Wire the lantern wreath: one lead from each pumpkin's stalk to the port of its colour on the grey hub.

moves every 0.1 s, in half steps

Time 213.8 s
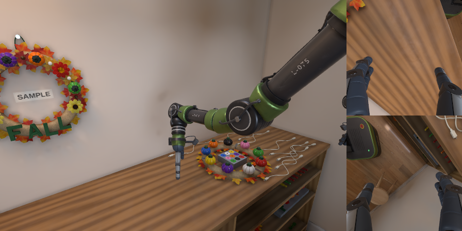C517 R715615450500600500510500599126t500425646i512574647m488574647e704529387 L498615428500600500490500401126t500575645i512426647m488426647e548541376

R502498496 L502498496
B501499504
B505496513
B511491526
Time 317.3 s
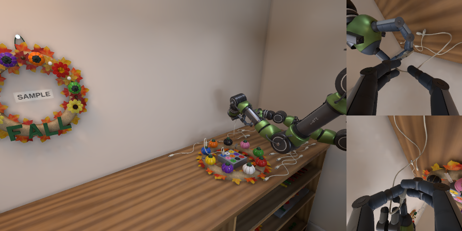C517 R620616562418550527515564425000t500491628i512502627m488511631e730615475 L613605560559547566428568516014t500515644i512485645m488483645e629602449

L526516489490496518500i500495502
Rt500507497i500498499m500486491 L516514494i500493503m500495502
hold
Rt500506496i500499500m500495499
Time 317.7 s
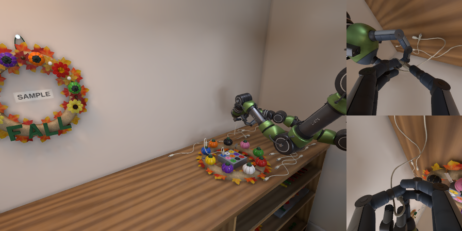C517 R620616562418550527515565425000t500494628i512502627m488503626e730615475 L617608558553556564422562511022t500520645i512480647m488481647e632603449

Rt500504497i500500501m500500502 L501500498499500502500
Rt500503498 Li500501500
hold
hold
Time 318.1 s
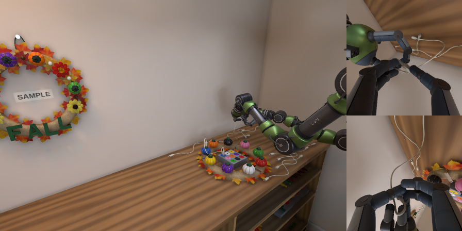C517 R620616562418550527515565425000t500494628i512502628m488503628e730615475 L617608558552556564422561510022t500520645i512480647m488481647e632603449

Lt500499500i500502499m500502499
Lt500495500i500507499m500506500
L503500497
Lt500495500m500505500
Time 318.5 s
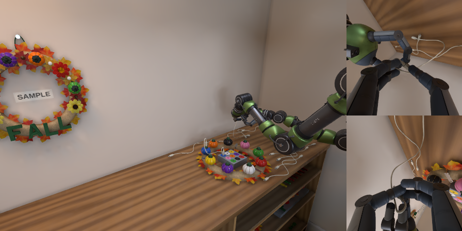C517 R620616562418550527515565425000t500494628i512502628m488503628e730615475 L617608558552556564422561510014t500516645i512485647m488485647e632603449

Lt500495500i500505500m500506500
Lt500495500i500505500m500506500
Lt500495500i500505500m500506500
Lt500501500i500505500m500506500
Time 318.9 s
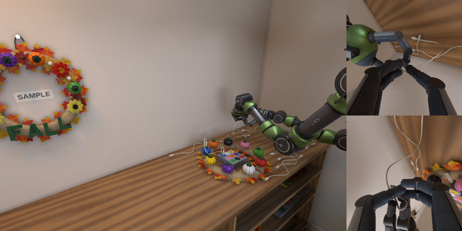C517 R620616562418550527515565425000t500494628i512502628m488503629e730615475 L617608558552556564422561510004t500511646i512489647m488490647e633603449

Li500505500m500507499
Li500506500m500507499
Li500506499m500507499
Li500507499
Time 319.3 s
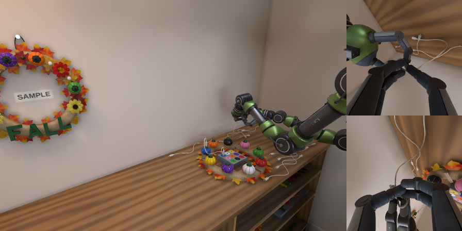C517 R620616562418550527515565425000t500494628i512502628m488504629e730615475 L617608558552556564422561511002t500514646i512493648m488497647e633603449

Rt500504498i500499500m500498499 Lt500495498i500505498m500504498
Rt500505497i500498499m500497498 Lt500484493i500512494m500511494
Rt500506496i500497499m500496498 Lt500476487i500519489m500518489
Rt500507495i500496498m500494497 Lt500476486i500521488m500519488
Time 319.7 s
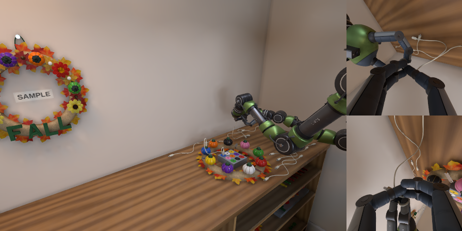C517 R619616562418550527515565425000t500496628i512502628m488504629e730615475 L617608558552556564422561511000t500507643i512500645m488500646e633603449

Ri500495498 Lt500482490i500514492m500516491
Rt500504498i500497500m500496499 Lt500486493i500511495m500514493
R501498498t500504497i500497499m500496498 L501498498t500488494i500508496m500512494
Rt500505497i500496499 Lt500491497i500505498m500509496
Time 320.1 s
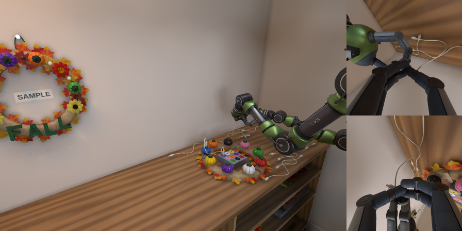C517 R620616562418550527515565425000t500496628i512502629m488503630e730615475 L617608558552556564422561510000t500506642i512502644m488500645e633603449

Rt500506496m500495497 Lt500494498i500504498m500507497
Rt500507495i500495498
Rm500494497 Lt500493497m500508496
Rt500508495i500495498
